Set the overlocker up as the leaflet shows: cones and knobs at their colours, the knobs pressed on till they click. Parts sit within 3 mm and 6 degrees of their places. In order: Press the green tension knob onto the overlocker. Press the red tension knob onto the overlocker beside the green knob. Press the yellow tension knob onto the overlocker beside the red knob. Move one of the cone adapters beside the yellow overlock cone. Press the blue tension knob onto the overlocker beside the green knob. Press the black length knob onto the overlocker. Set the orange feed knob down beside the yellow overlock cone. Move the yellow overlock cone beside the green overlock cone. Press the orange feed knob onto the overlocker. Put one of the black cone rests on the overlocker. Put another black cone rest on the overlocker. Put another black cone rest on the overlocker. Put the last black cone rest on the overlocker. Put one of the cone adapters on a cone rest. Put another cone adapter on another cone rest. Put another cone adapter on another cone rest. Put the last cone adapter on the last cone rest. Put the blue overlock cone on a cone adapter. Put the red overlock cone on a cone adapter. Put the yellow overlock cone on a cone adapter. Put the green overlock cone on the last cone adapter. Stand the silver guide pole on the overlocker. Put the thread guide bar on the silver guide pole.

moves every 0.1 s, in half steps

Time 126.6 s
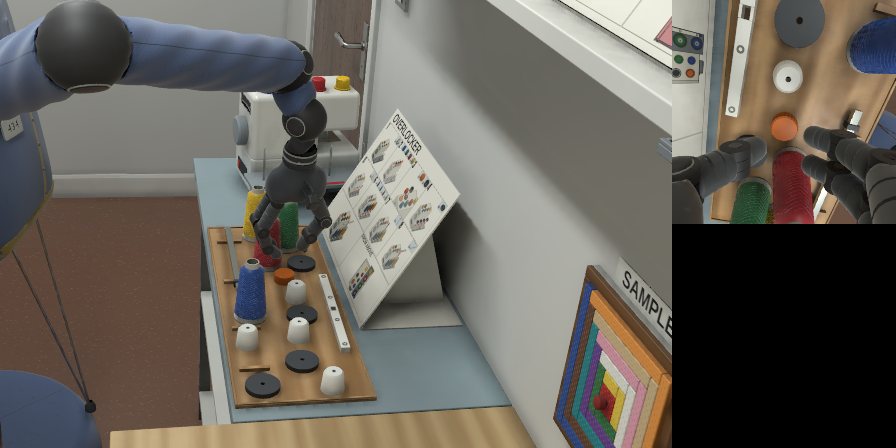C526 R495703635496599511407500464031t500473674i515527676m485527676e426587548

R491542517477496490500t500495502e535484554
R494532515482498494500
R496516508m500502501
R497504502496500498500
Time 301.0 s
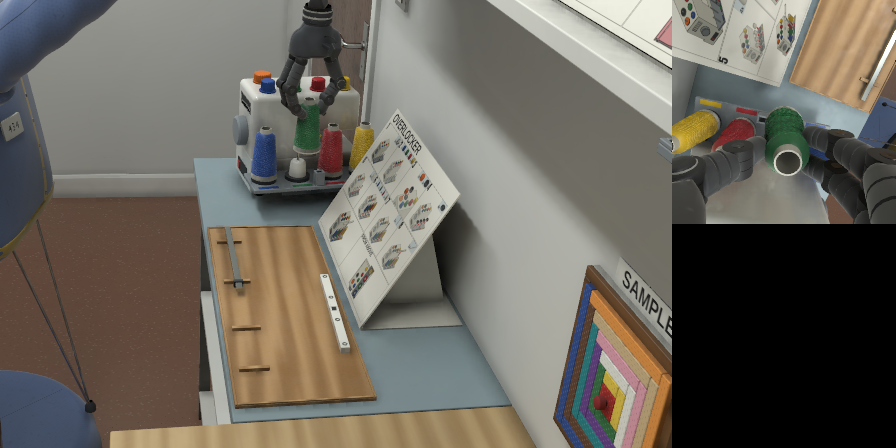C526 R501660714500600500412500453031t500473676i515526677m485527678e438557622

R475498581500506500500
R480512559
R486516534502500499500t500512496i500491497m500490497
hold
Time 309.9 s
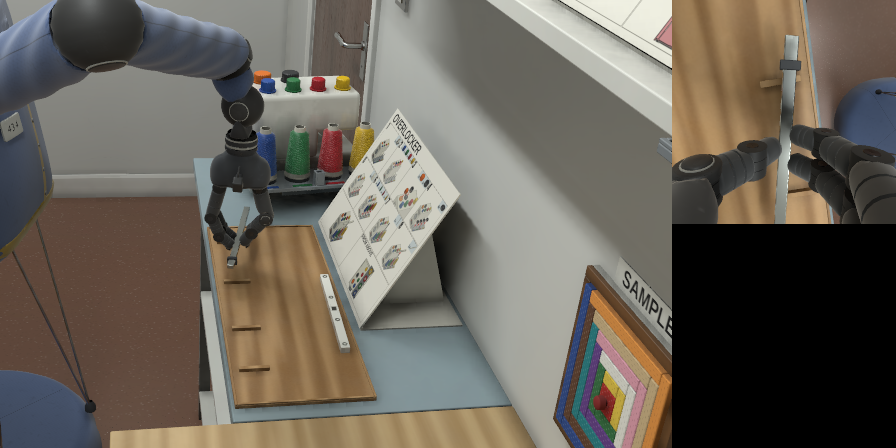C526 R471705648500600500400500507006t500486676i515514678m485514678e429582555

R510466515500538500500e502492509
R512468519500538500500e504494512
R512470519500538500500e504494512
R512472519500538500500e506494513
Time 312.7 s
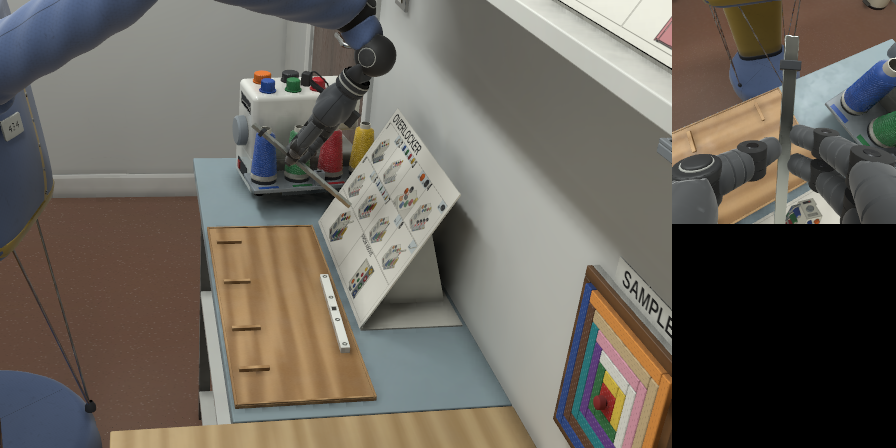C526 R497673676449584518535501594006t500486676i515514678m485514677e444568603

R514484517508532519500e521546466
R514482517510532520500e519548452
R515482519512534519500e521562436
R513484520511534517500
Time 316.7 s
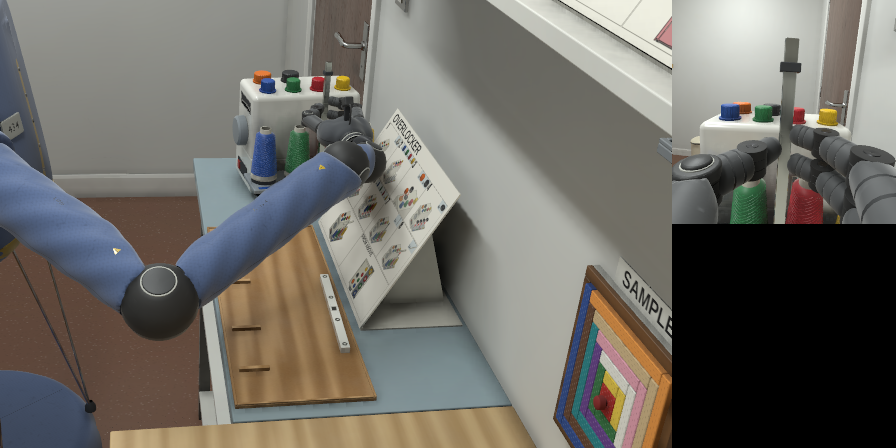C526 R510664716471497596596499529006t500486676i515514678m485514677e448689560

R498502501
R498502501
R498504501
R498508501
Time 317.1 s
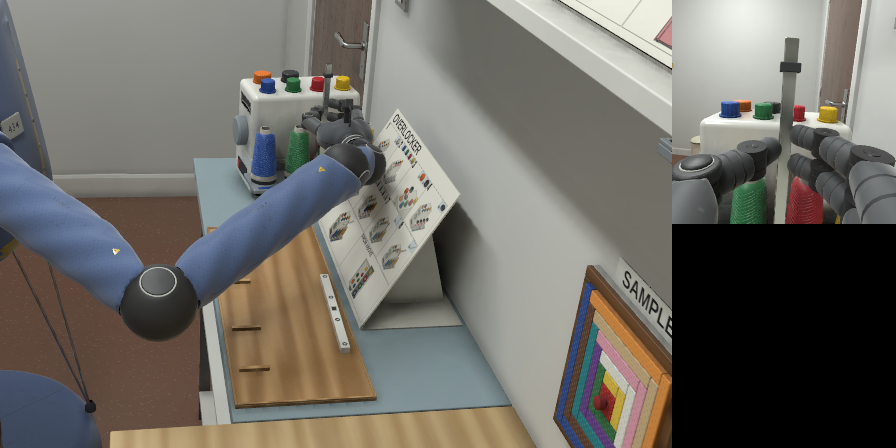C526 R510665716471497596596499529006t500486676i515514678m485514677e447689559

R498508501
R497508502
R497508502
R497508502
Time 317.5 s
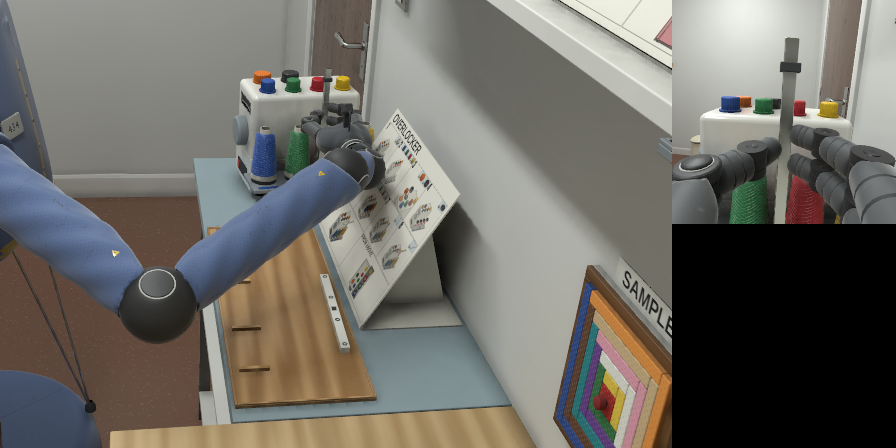C526 R510667716471497596596499529006t500486676i515514678m485514677e447690559

R498508501
R498508501
R500508503
R498508504
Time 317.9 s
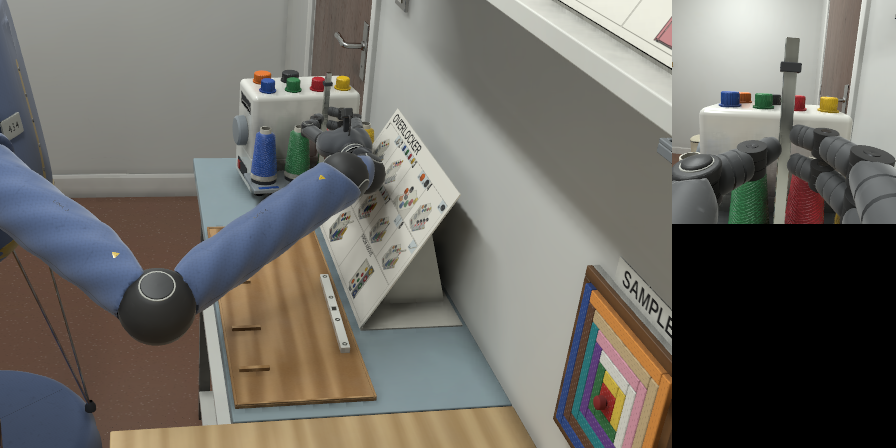C526 R510669716471497596596499529006t500486676i515514678m485514677e447691559

R497508502
R497508502
R498504501
hold
R498498501
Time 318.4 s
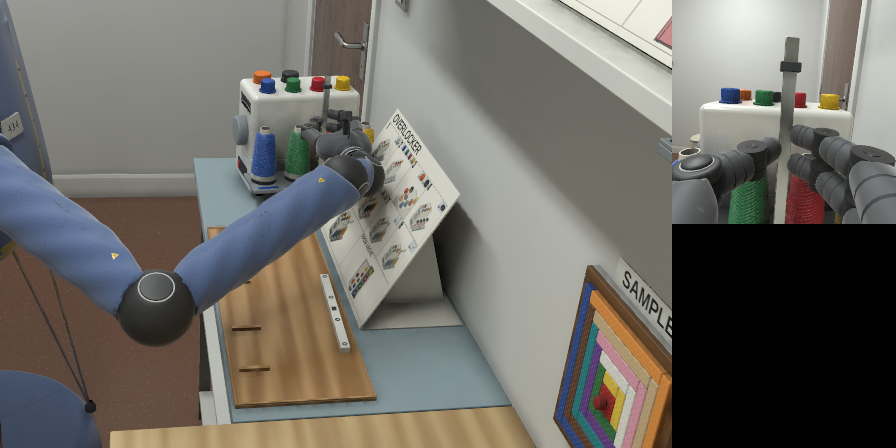C526 R510670716471497596596499529006t500486676i515514678m485514677e446692559

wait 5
Rt500515493i500485494m500487494
Rt500501500i500498500m500499500
Rt500499500i500501500m500501500
Rt500498500i500503500m500502500
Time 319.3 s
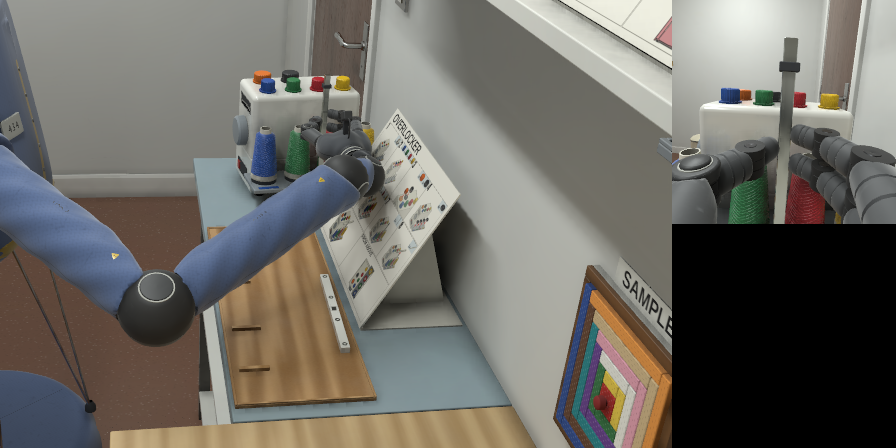C526 R510671716471497596596499529010t500484677i515516679m485516678e446692559

Rt500497499i500504499m500503499
Rt500493500i500507500m500507500
Rt500492500i500507500m500508500
Rt500495500m500505501
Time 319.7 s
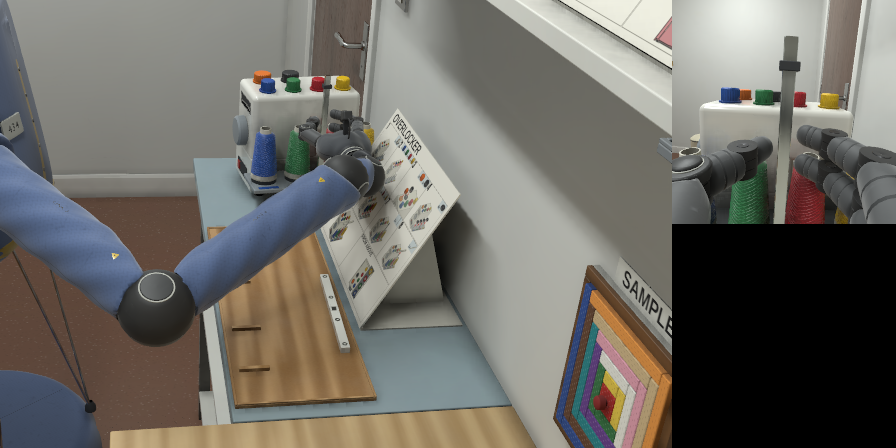C526 R510671716471497596596499529022t500477677i515521678m485521677e446692559

Ri500502500
hold
R498498501
R499498498t500499500
R503498490
R505498481
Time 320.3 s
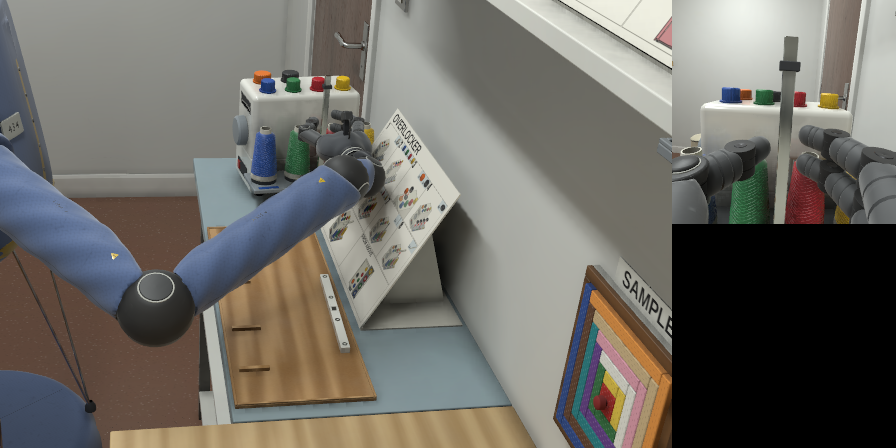C526 R510671715471497596596499529026t500475676i515523678m485523678e446692559

R507492474497500500500
R506478472494500499500
R507466467489500499500
R509460450483502495500
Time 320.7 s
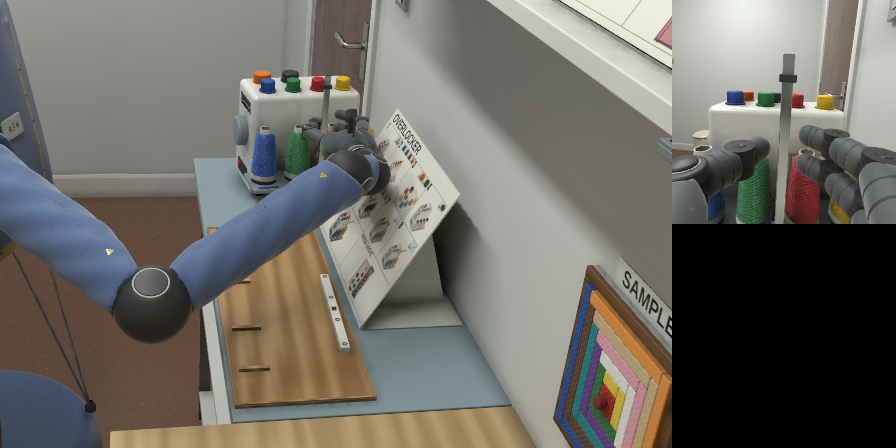C526 R512667708471501596596500529026t500475676i515523678m485523678e445686555

R510460431477502493500
R511470417473502491500e489390450
R508484417470502491500
R506496424471502492500
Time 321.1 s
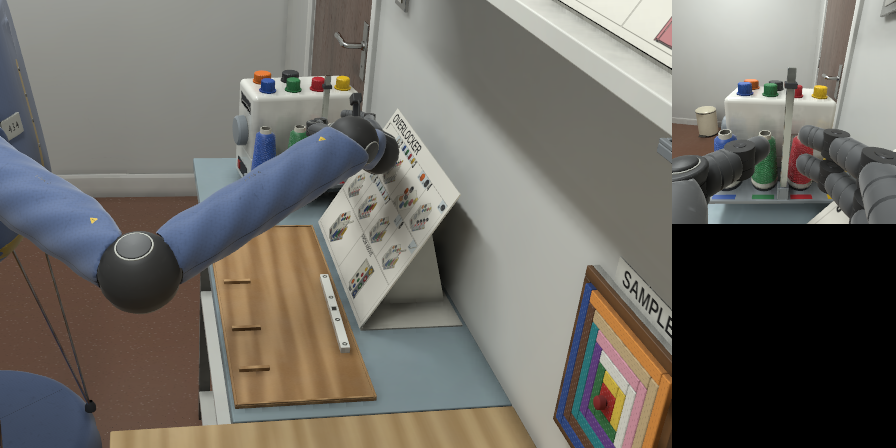C526 R515662691474520594596500527026t500475676i515523678m485523678e442666545

R504502441475500494500
R503502459482500494500
R501500476489500496500
hold
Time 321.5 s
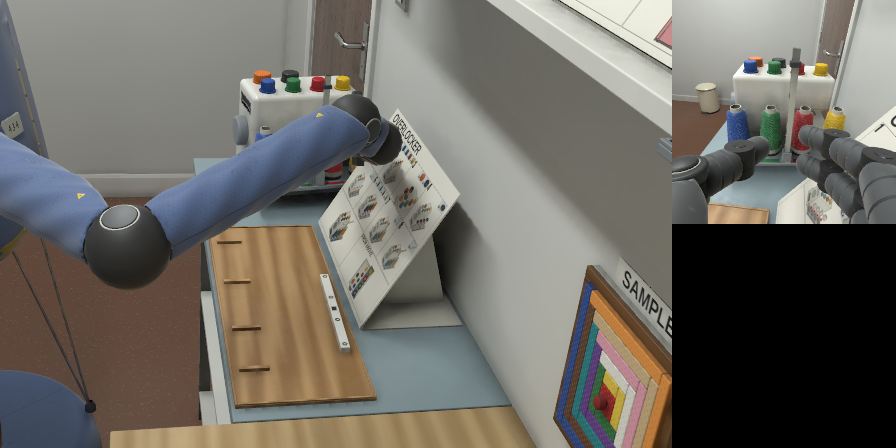C526 R516663681476532592597500526026t500475676i515523678m485523678e440655541

R498498501497498500500
hold
hold
hold
hold
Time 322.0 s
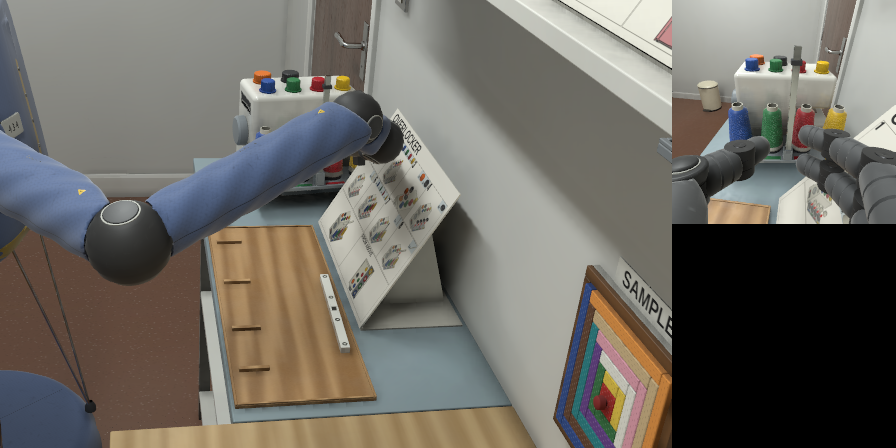C526 R516663680475533591596500526026t500475676i515523678m485523678e440654541

R497498505
hold
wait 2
Rt500498501i500503501m500503501
Rt500483506i500517505m500517505
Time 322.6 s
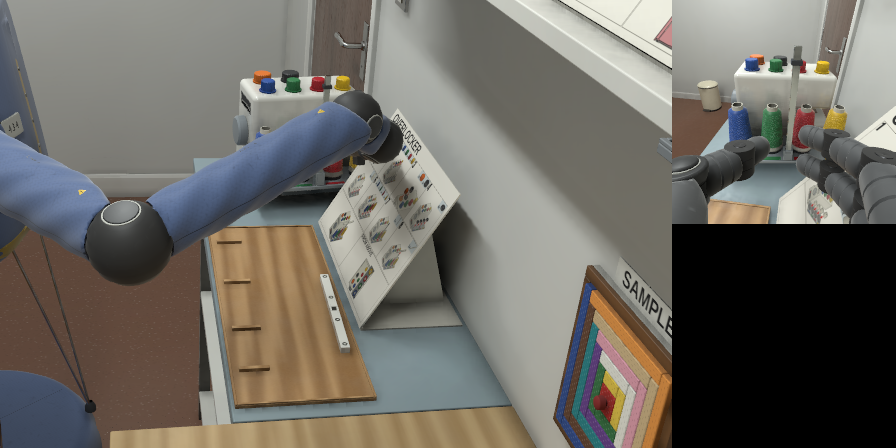C526 R516663681475533591596500527027t500475676i515524678m485524678e440654541

Rt500460507i500537505m500535505
Rt500442500i500556500m500554500
Rt500451494i500545496m500550495
Rt500472493i500532494m500533494
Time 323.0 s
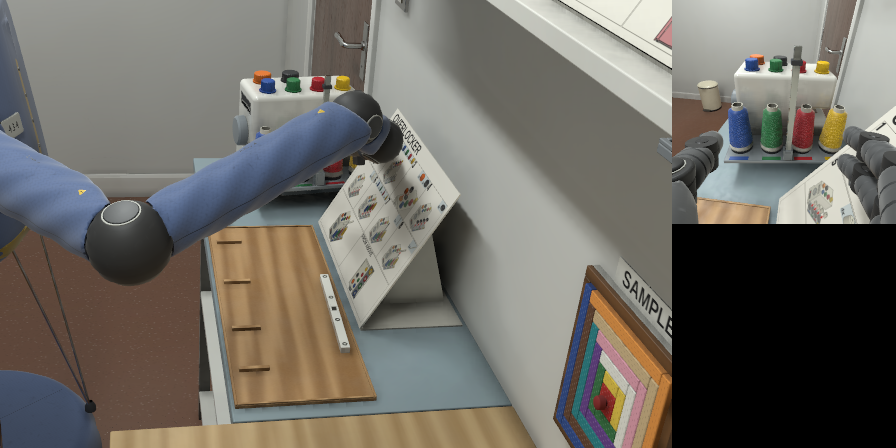C526 R516663681475533591596500527135t500419680i515576682m485576682e440654541

Rt500488496m500515496
hold
hold
R498500494497500500500t500508500i500493500m500492500
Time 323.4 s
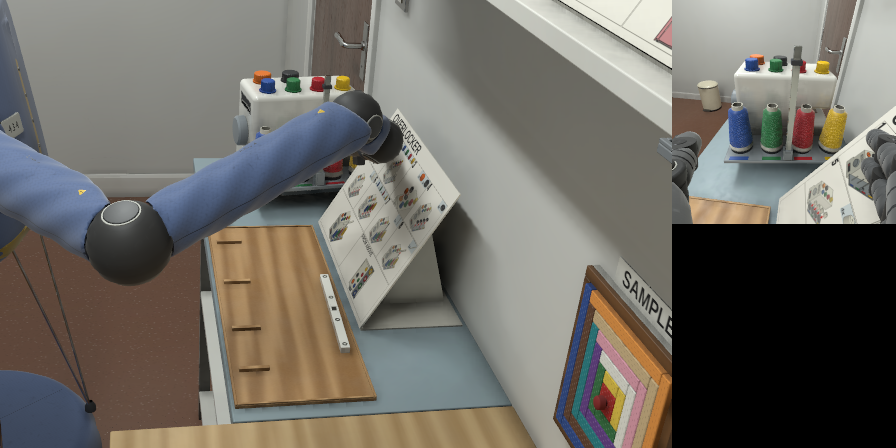C526 R516663681475533591596500527153t500407677i515590678m485590678e440654541

R499502486494500499500t500513500i500488500m500488500
R499502483493502498500t500511500m500489500
R499500483492502496500t500509499i500490499m500489499
R500502477490500497500t500507500i500490500m500489500
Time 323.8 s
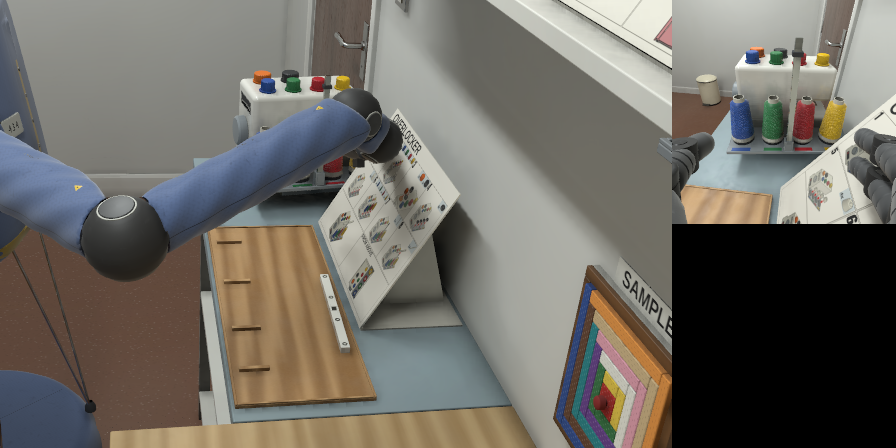C526 R516665677476538590597500526133t500421677i515577679m485576678e439651540

R501506469488500497500t500507500i500489500m500489500e492460493
R502508463486500496500t500506500i500489500m500488500e491458489
R501506459485502497500t500507500i500489500m500488500e489458489
R501510459482502496500t500507500i500489500m500488500
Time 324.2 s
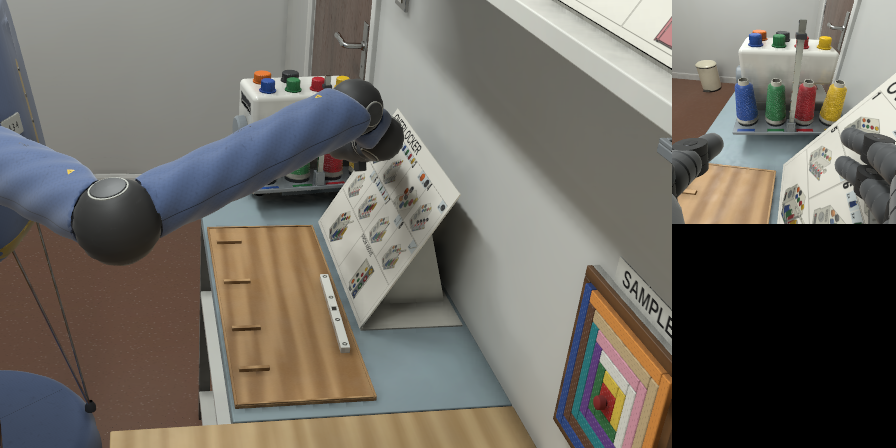C526 R517667669478546586597500525110t500430677i515563678m485561678e437644538

R501510456481500495500t500508500i500489500m500488500
R500514452481500495500t500509500i500489500m500488499
R500516449478502495500t500509499i500489497m500488493
R500516449478502495500t500509499i500488492m500488487
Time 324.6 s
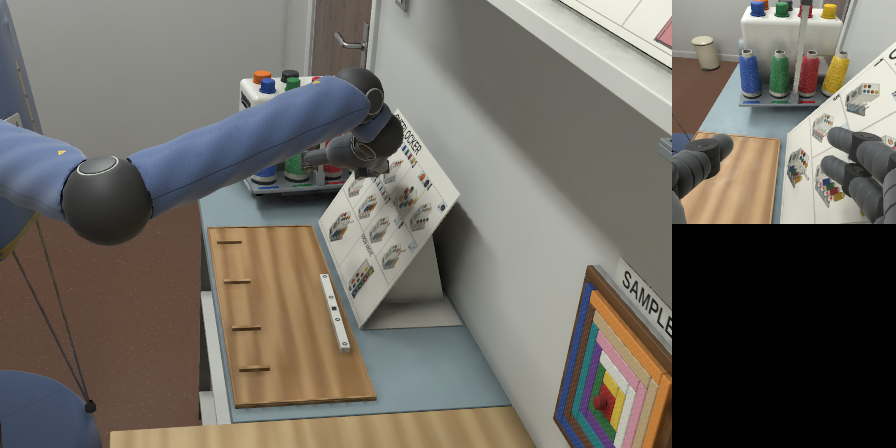C526 R517671658481558579597500524085t500440677i515550678m485546676e434635536

R501512453481500495500t500509500i500488487m500488484
R501514456481500495500t500510500i500488485m500489489
R501514456479500496500t500512492i500489490m500489495e494458502
R500514452479502496500t500512487i500490494m500490498e487438503
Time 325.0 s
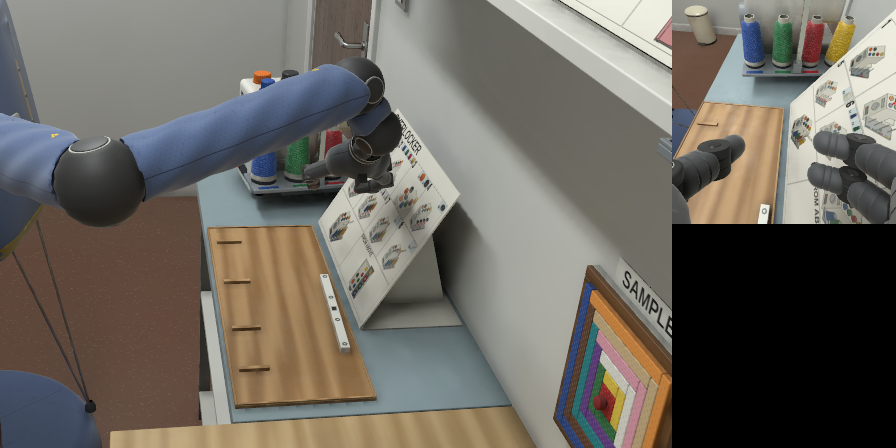C526 R518674648483567572597500523061t500451676i515535663m485532661e432627535

R500514449478502495500t500512484i500491498m500494499e485434504
R499514450478500495500t500511489m500496499e488440507
R500514454479500496500t500509494i500496500m500498500e489446509
R501514456479502496500t500507498e492456509
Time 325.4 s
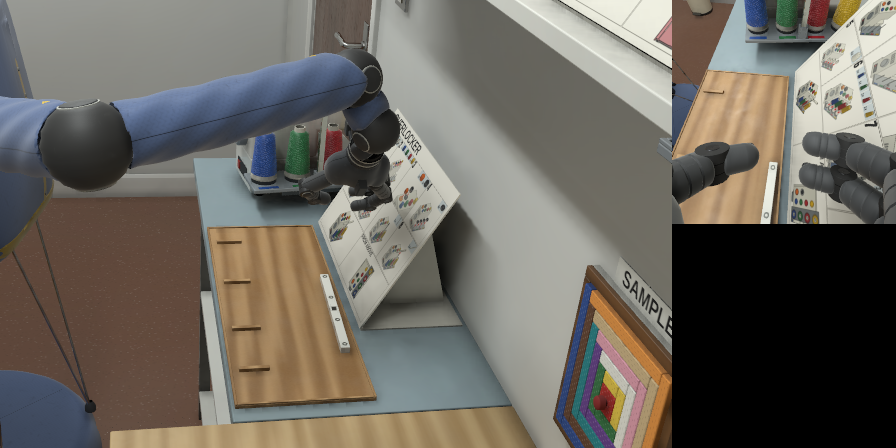C526 R518678637486577562598500522036t500467659i515525660m485524660e428615536

R501514456481502495500t500505500e492456509
R501516453479502496500t500505501e490452510
R500516449478502495500t500504500i500499500m500499500e493460511
R502516450478502495500t500502500m500501500e495470509
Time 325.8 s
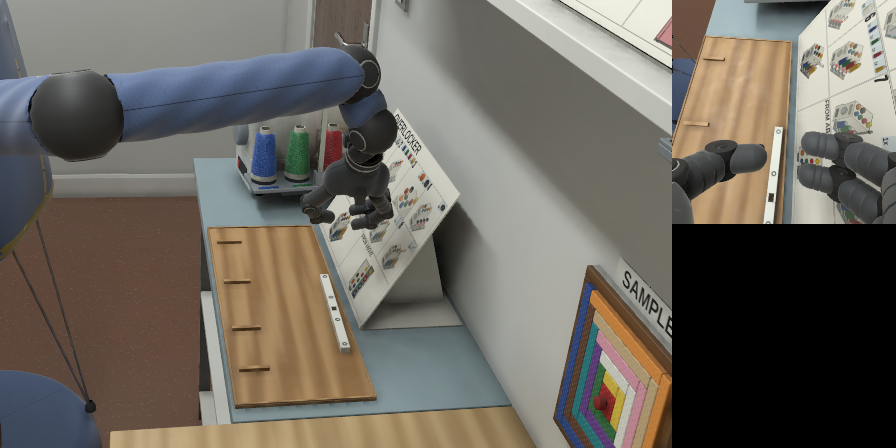C526 R519683624490587549598500520027t500474659i515524660m485523660e426605537

R501516453479500496500m500501500e497470512
R501516456479500496500e495460517
R501518456481502495500i500501500e496466514
R500520454479502496500m500499500
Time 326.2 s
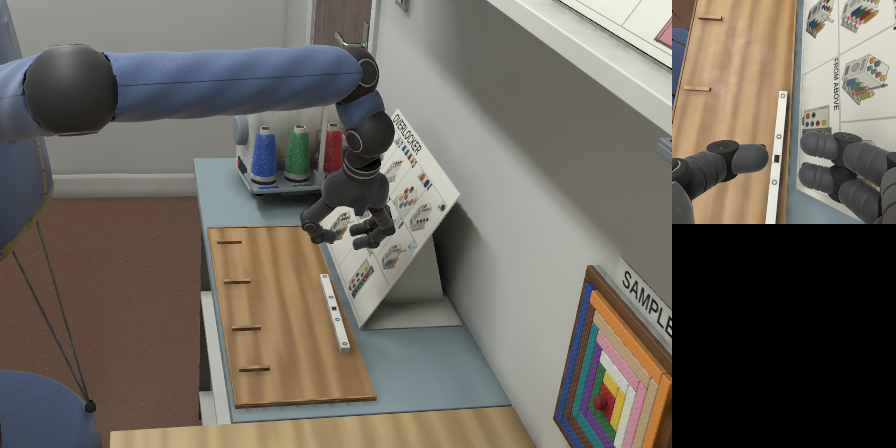C526 R520688613493593537598500519026t500475658i515523660m485524660e424598539

R500524452479502496500
R503526455479502496500
R501526459479502496500
R499528460479500496500
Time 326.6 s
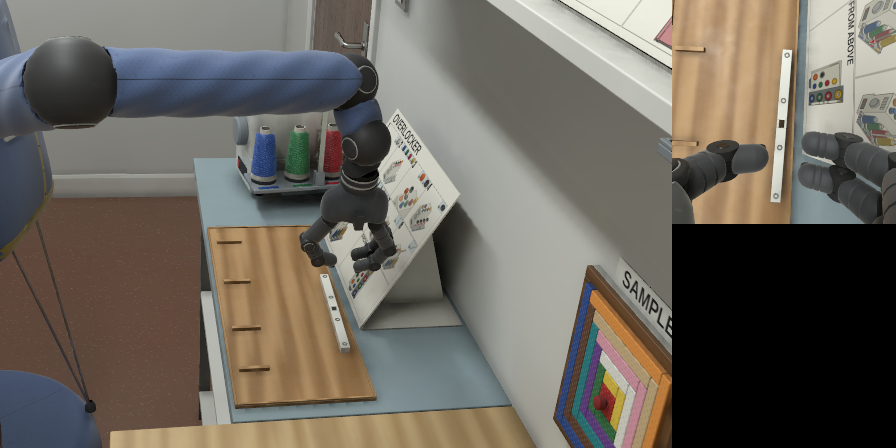C526 R520694603496597523598500518026t500475658i515524660m485523660e424596540

R501532459478500495500
R500536464479502496500e511498511
R499538473480502498500
R500536480482502496500
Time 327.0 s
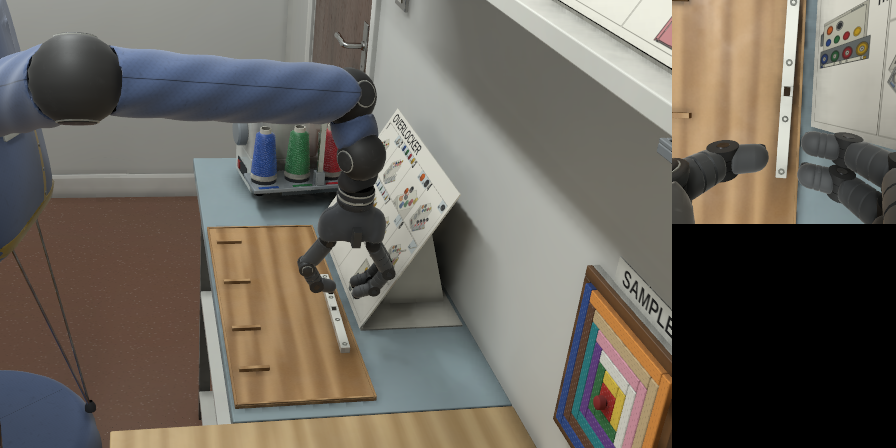C526 R521702594498600509599500517026t500475658i515524660m485523660e425596541

R499536483485502497500
R497532487488500497500
R498528494
R499524498
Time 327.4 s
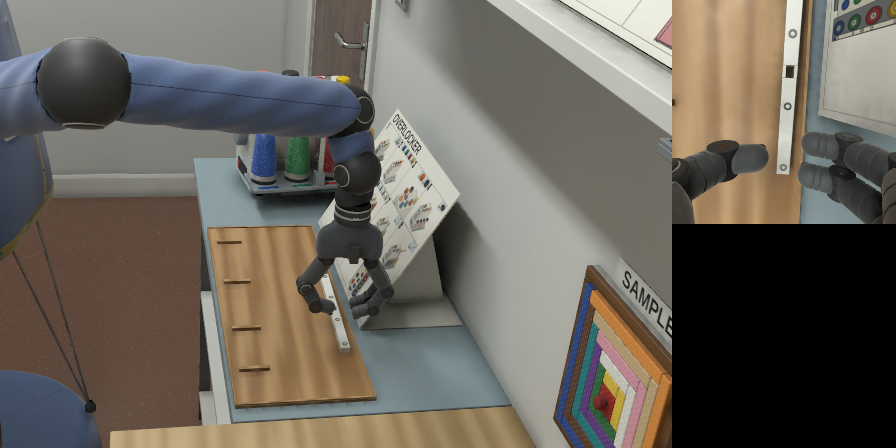C526 R521710591500600501599500516026t500475658i515524660m485523660e427598542

R499520498
R497510500499500498500
hold
hold
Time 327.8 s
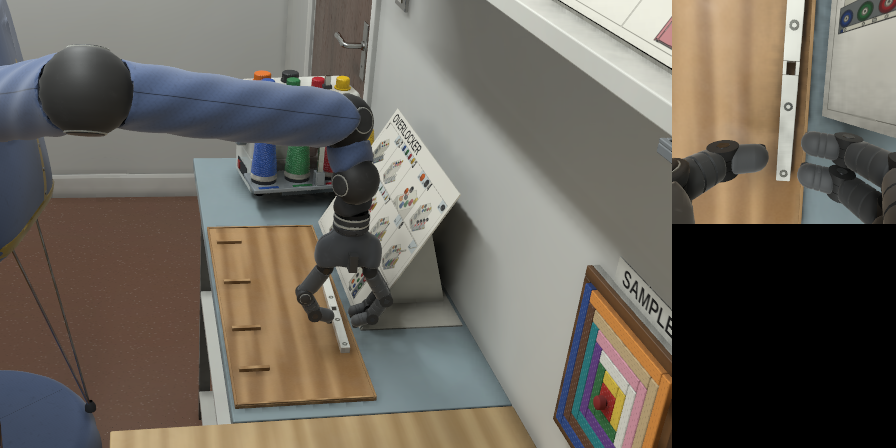C526 R521713590500600500599500516026t500475658i515524660m485523660e428600542

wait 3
R498496501
hold
hold
R498508501e507504505
R497520500
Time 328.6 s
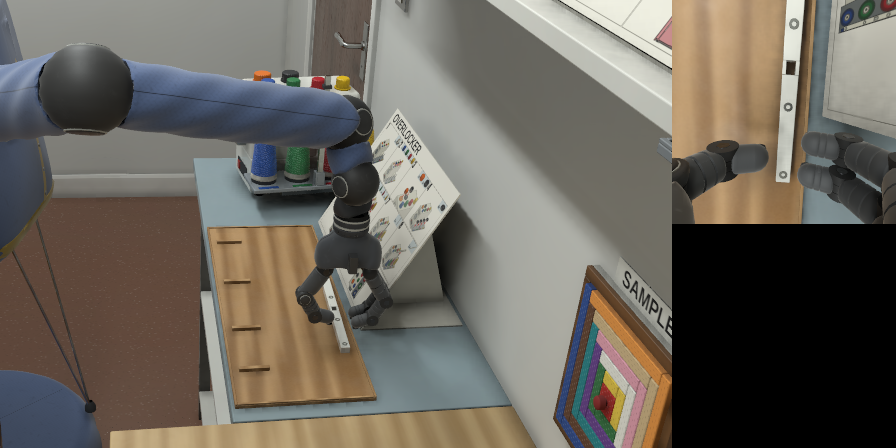C526 R521714590500600500599500516026t500475658i515524660m485523660e428599542

R497524500
R498520501
R497514502
R497506502
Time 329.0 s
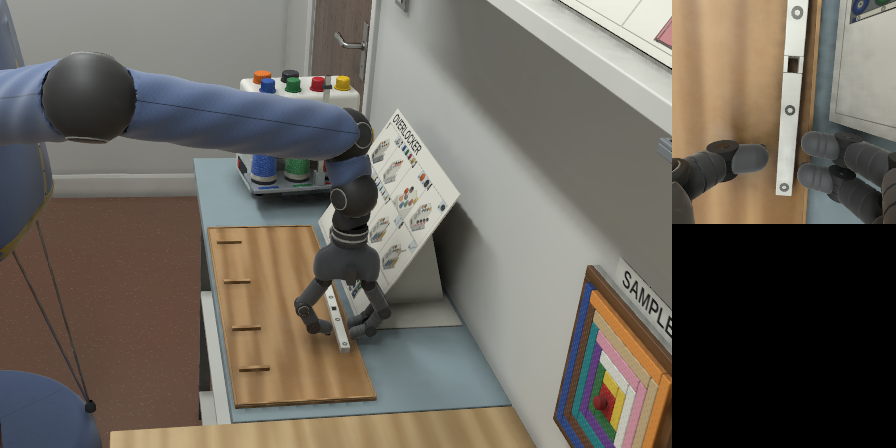C526 R521719590500600500599500516026t500475658i515524660m485523660e429602541

R493500501
R489500499
R487500500
R486500501
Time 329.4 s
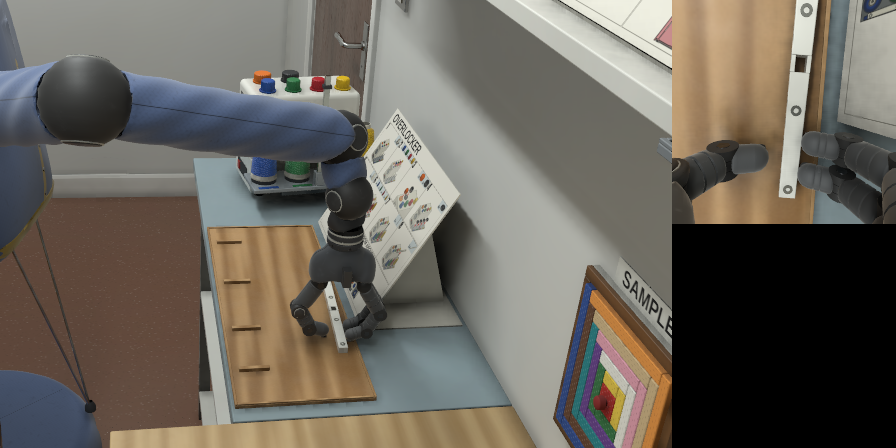C526 R519720590500600500599500516026t500475658i515524660m485523660e427602540

R486500501
R487500500
R492502503
R496504508
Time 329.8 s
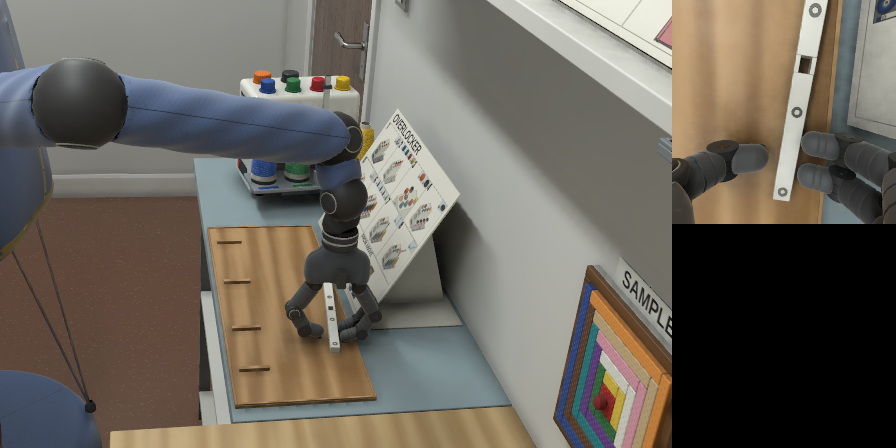C526 R517721590500600500599500516026t500475658i515524660m485523660e426603539

R499504508
R498502507
hold
hold
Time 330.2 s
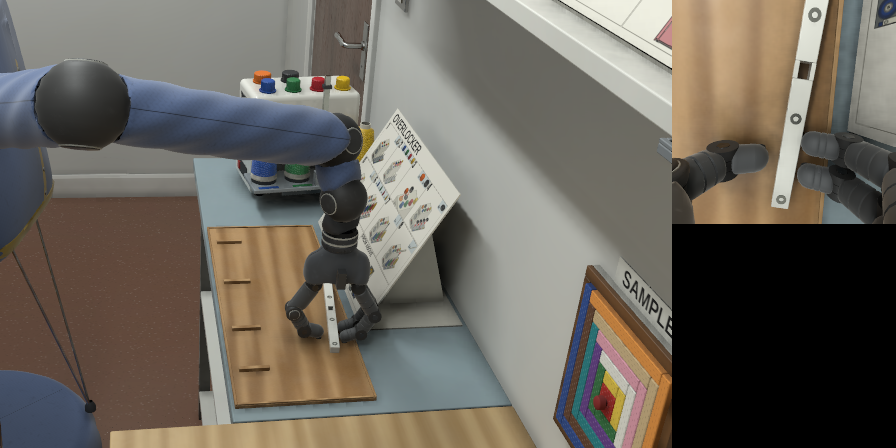C526 R517722591500600500599500516026t500475658i515524660m485523660e427603539

Rm500501500
hold
Rt500504500i500496500m500496500
Rt500505500i500490500
Ri500495500m500495500
Rt500503500i500495500m500495500
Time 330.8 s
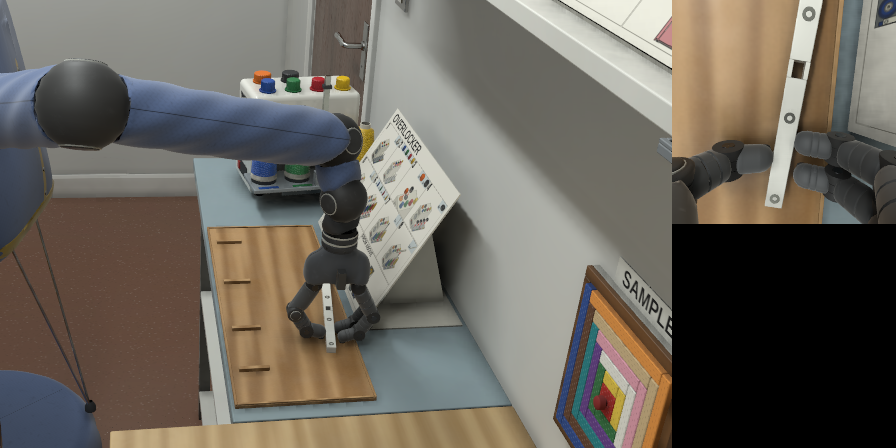C526 R517722591500600500599500516017t500479658i515518660m485519660e427604539

Rt500498500i500501500m500496500
Rt500498500i500499500m500501500
Rt500505497i500495498m500497498
R500498503t500514493i500488495m500490495
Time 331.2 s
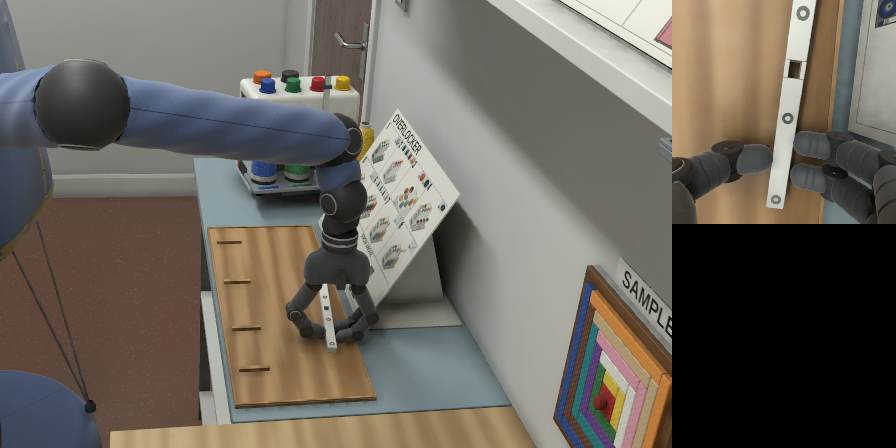C526 R517722591500600500599500516013t500481657i515516659m485516659e427604539

Rt500518490i500485492m500486493
hold
R497496502t500516492i500486493m500487494
R497492502t500515492
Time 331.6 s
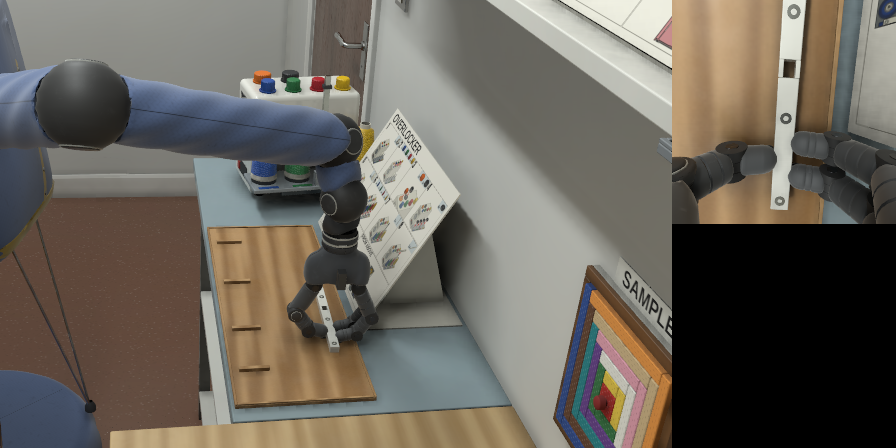C526 R517722591500600500599500516010t500482657i515515659m485515658e427604539

R498488501t500514493i500487494m500488495
R498482501t500513493i500488494m500489495e502492506
R498478501t500512494i500489495m500490496
R498474504t500511494
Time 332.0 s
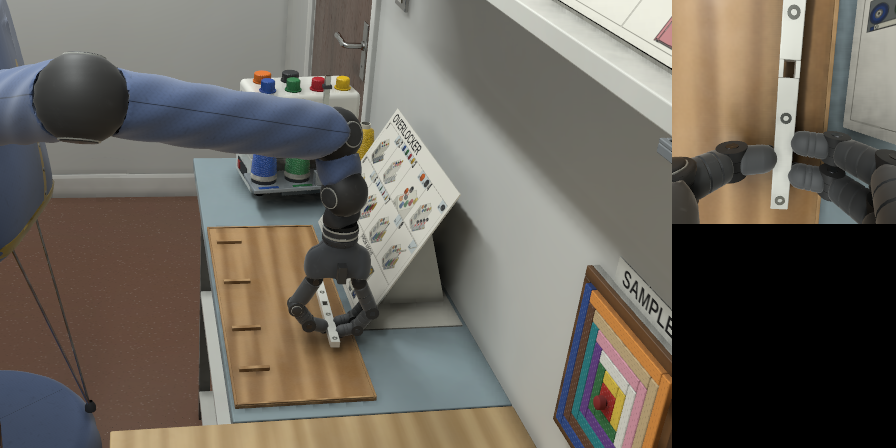C526 R517719591500600500599500516010t500482657i515515660m485515659e426601539

R497472502t500510495i500490496m500491496
R498470501t500509495m500492496
R498474501i500491495
R500484503i500491495
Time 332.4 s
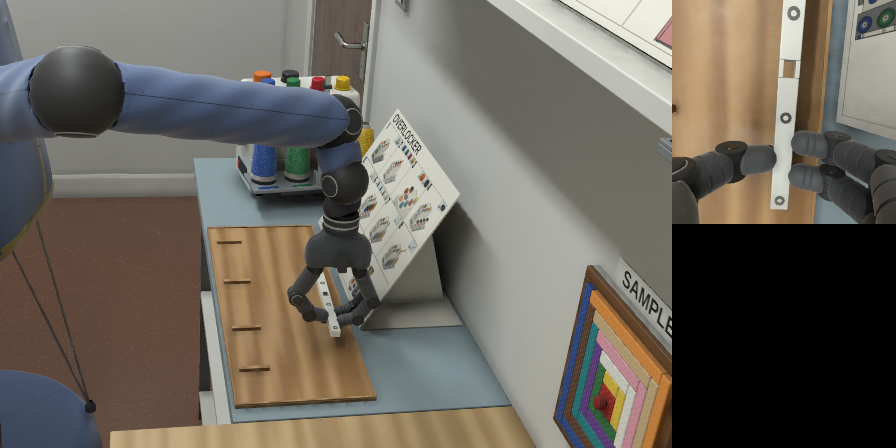C526 R517714591500600500599500516011t500482658i515515660m485515659e425600539

R500492503t500508496m500493496
R498496501i500492496
hold
R497494502m500493497
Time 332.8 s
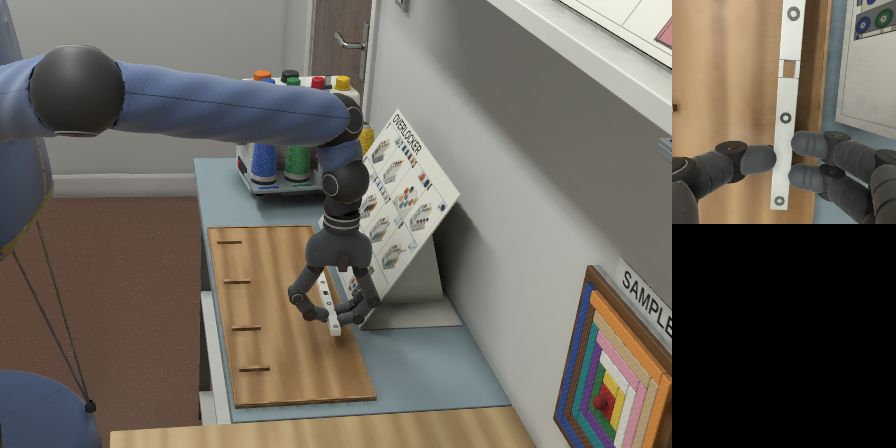C526 R517713591500600500599500516011t500482658i515515660m485515659e425599540

R498486507500494500500
R497478512500484500500
R493472523500474500500e504480515
R490468533500468500500
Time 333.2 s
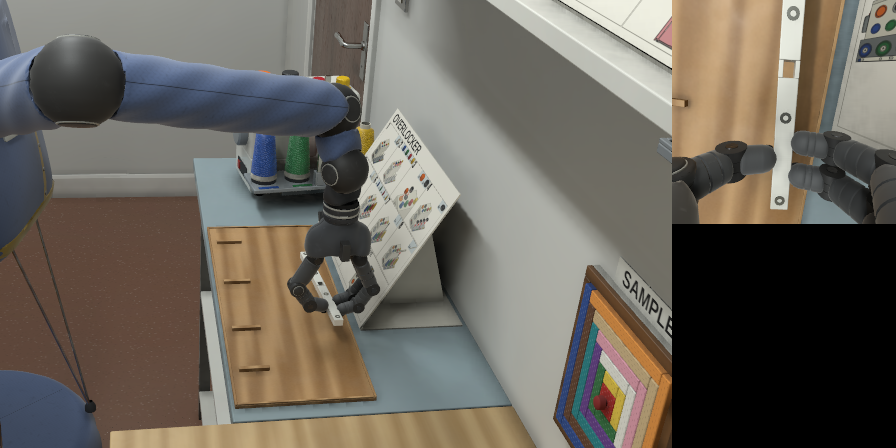C526 R516709594500600500595500530011t500482658i515515660m485515659e425596541

R491468537500464500500
R491470537500462500500
R491472537501462502500
R491472537501462502500
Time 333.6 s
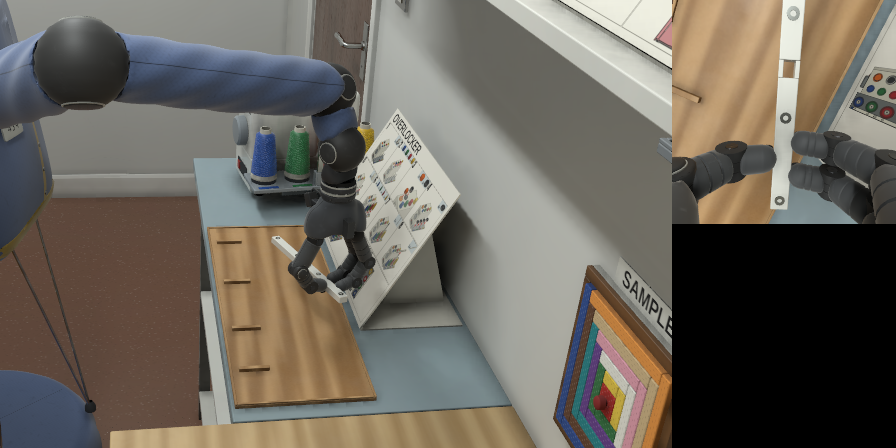C526 R515704601500600500585500553011t500482658i515515660m485515659e426592545

R493474536500462500500e506478523
R493474536500462500500e506476523
R490474536500462500500e506480521
R490476536500462500500
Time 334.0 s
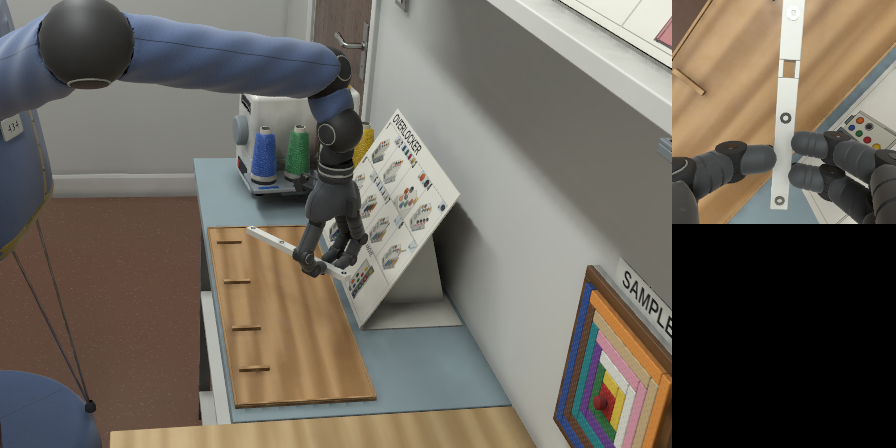C526 R514699609500600500567500575011t500482658i515515660m485515659e426586549

R492478535501462502500
R492478535501462502500
R492478535500462500500
R492476535500462500500e503480520
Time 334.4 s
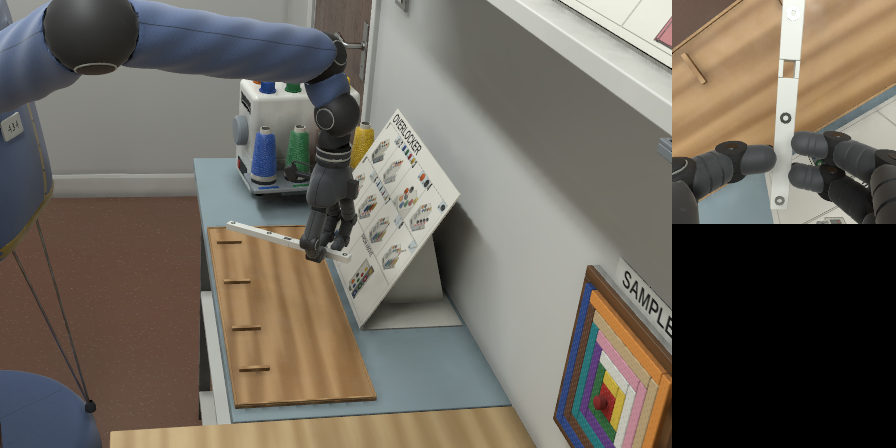C526 R512695617500600500539500592011t500482658i515515660m485515659e427582553

R492476535500462500500e502480522
R492478535500462500500e503482520
R492480532501462502500e505486519
R492478532501462502500e502484519
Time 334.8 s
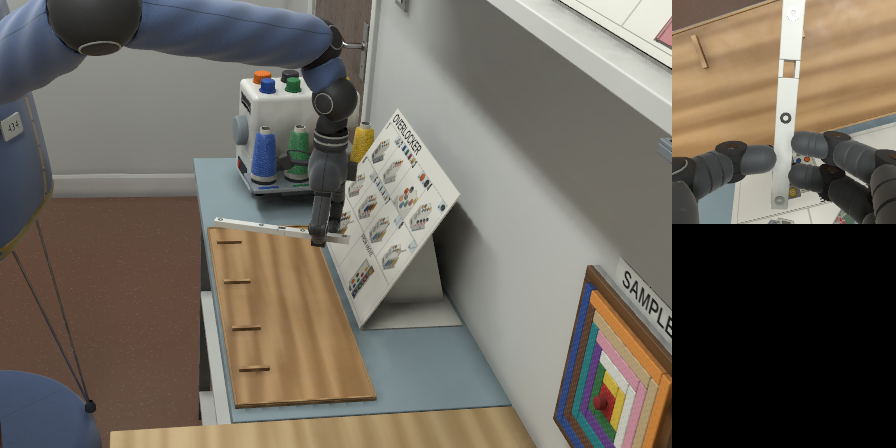C526 R511691623499600500511500599011t500482658i515515660m485515659e427577558

R492480532500462500500e503484520
R492478535500462500500e503484520
R493480533501462502500t500507497m500493496e503486520
R492480532501462502500e502486519
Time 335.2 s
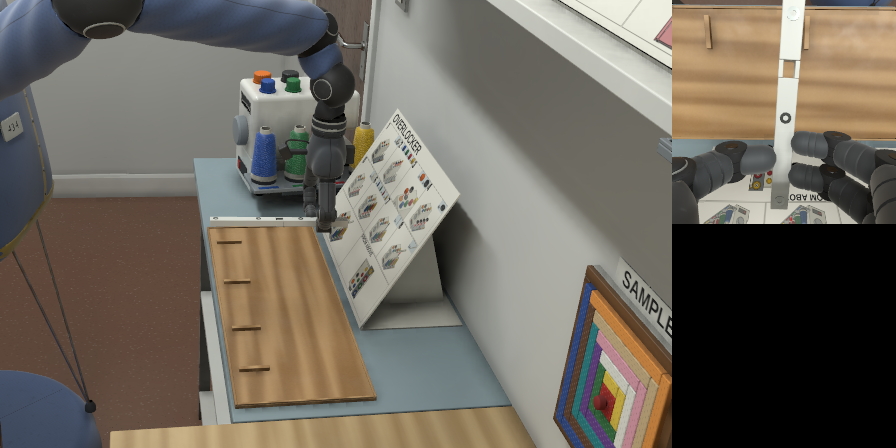C526 R509687630499600500482500598011t500482658i515515660m485515659e427573563

R492480532500462500500e502484519
R492478532502462499500e502484519
R492480532500462500500
R492480532500462500500
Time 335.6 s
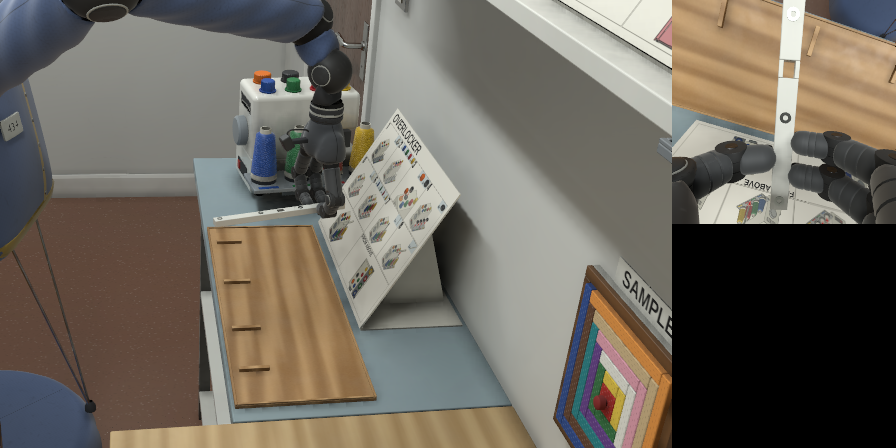C526 R508683637500600500455500589011t500482658i515515660m485515659e427568567

R492482532500462500500
R491480530500462500500
R491480530500462500500
R492480532500462500500e499482524
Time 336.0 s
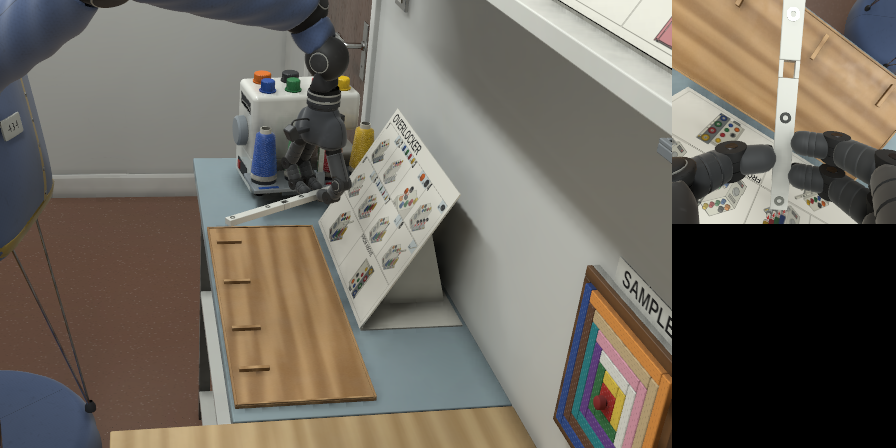C526 R507679643500600500431500573011t500482658i515515660m485515659e427564572

R493480531501462502500e497482525
R493480531501462502500e500486523
R493480531500462500500e511506507
R492480532500462500500t500508496i500491495e514512502
